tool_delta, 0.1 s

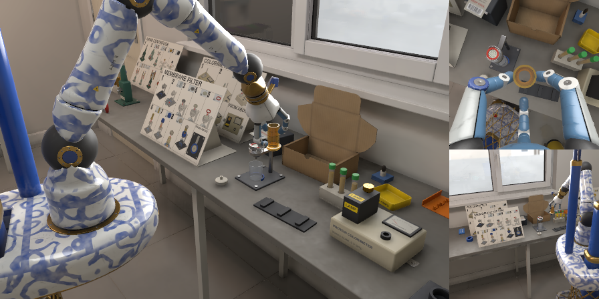R 121 462 1076, 29 86 43, 50 25 -83, 46, tips 0 -26 146, 24 14 146, -35 20 142. Base. Camera 689, -1 43 90, 100 3 0

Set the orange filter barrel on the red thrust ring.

R482455491506496489485t500506498i495493498m500500500 B500500500
